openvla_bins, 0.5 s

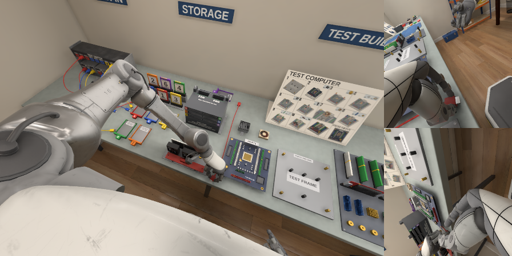R 275 376 551, -43 -87 23, 22 14 97, 9, tips 16 33 135, 16 68 135, 7 47 80, -11 44 71. L 97 231 748, -7 70 71, -91 -33 24, 4, tips 17 -37 133, 23 -67 135, 7 -49 68, -11 -47 61. Base. Head 22 55. Camera 756, 0 -57 -82

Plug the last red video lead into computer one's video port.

128 128 128 128 128 128 21 128 128 128 128 128 128 128 128 128 128 128 128 128 128 128 128 128 128 19 126 144 134 126 112 134 128 128 128 128 128 128 128 128 128 128 128
